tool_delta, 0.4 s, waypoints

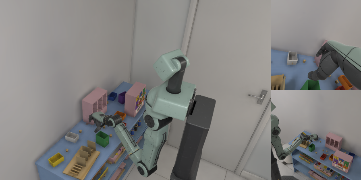R -209 1227 1288, -35 92 17, -54 -35 77, 49, tips 20 9 149, 19 103 150, 8 52 90, -14 49 80. Base. Camera 1375, 4 57 82, 100 -8 0

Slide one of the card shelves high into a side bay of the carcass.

R562443493518476459501t500500500i500500500m501500500r500500500
